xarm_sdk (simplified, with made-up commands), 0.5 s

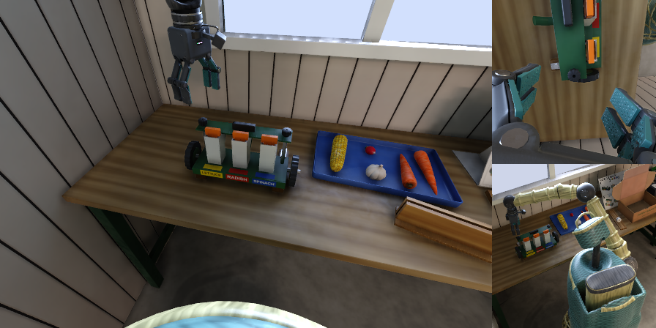R 589 355 255, 0 1 -100, -97 22 0, 94. Base. Camera 128 32 494, 69 28 -67, 38 -93 0
arm.set_servo_cartesian([589.3, 355.2, 254.9, -180.0, 0.4, -102.9])
arm.set_gripper_position(714)
base.move(0.0, 0.0, 0.0)

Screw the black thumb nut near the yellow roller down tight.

arm.set_servo_cartesian([588.7, 355.8, 284.4, -180.0, 0.3, -102.8])
arm.set_gripper_position(850)
base.move(0.1, 0.0, 0.0)
